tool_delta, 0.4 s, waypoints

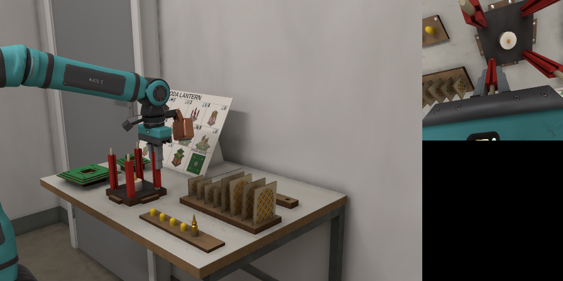R -179 402 1300, 0 100 0, -68 0 73, 17. Camera 502, -1 25 97, 100 2 0

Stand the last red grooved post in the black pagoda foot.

R500500507500500500483
